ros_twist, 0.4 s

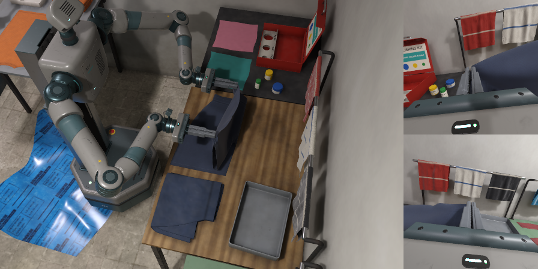R 725 -196 1092, 100 0 -4, 0 -100 0, 2. L 762 187 982, 100 0 -4, 0 -100 0, 6. Base. Camera 902 -1049 2436, -14 53 -84, 97 22 -2

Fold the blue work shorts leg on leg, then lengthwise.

right_twist: {linear: {x: 0.068, y: 0.000, z: -0.028}, angular: {x: 0.00, y: 0.00, z: 0.00}}
right_gripper: {position: 0.000}
left_twist: {linear: {x: 0.035, y: 0.000, z: -0.010}, angular: {x: 0.00, y: 0.04, z: 0.00}}
left_gripper: {position: 0.007}
cmd_vel: {linear: {x: 0.000, y: 0.000}, angular: {z: 0.000}}
